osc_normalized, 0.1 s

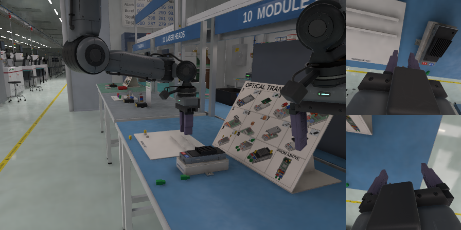R 257 -260 195, 26 -3 -97, 3 -100 4, 94. L 351 245 100, 0 -1 -100, -31 -95 1, 31. Base. Camera -209 -427 341, 58 78 -21, 80 -60 0

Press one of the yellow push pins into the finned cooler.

[0.000, 0.000, 0.000, 0.000, 0.000, 0.000, -1.00, 0.013, 0.176, -0.005, 0.000, 0.000, 0.000, 0.40, 0.000, 0.000, 0.000]
